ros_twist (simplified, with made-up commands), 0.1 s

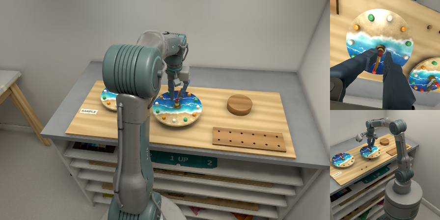R 528 -17 126, -1 3 -100, -4 100 3, 18. Base. Camera -201 -171 789, 68 19 -71, 21 -98 -5

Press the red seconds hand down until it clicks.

twist: {linear: {x: 0.046, y: -0.074, z: -0.005}, angular: {x: 0.01, y: 0.00, z: -0.44}}
gripper: {position: 0.018}
cmd_vel: {linear: {x: 0.000, y: 0.000}, angular: {z: 0.00}}
